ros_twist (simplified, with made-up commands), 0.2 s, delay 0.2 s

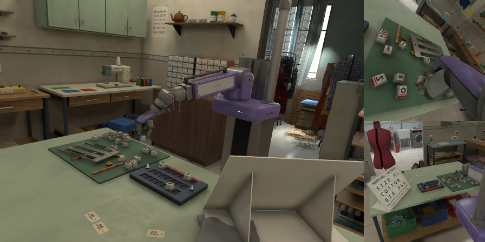R 633 -128 83, 0 0 -100, 91 -42 0, 3, tips 15 31 122, 16 65 123, 7 33 76, -8 29 69, -17 31 61. Base. Camera 1357 857 518, -68 -68 -27, -72 69 8

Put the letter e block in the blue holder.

twist: {linear: {x: 0.109, y: 0.224, z: 0.019}, angular: {x: -0.01, y: 0.00, z: 0.37}}
gripper: {position: 0.000}
thumb: {thumb_x: 0.000, thumb_y: 0.000, thumb_z: 0.000}
index: {index_x: 0.000, index_y: 0.000, index_z: 0.000}
middle: {middle_x: 0.000, middle_y: 0.000, middle_z: 0.000}
ring: {ring_x: 0.000, ring_y: 0.000, ring_z: 0.000}
little: {little_x: 0.000, little_y: 0.000, little_z: 0.000}
cmd_vel: {linear: {x: 0.000, y: 0.000}, angular: {z: 0.00}}
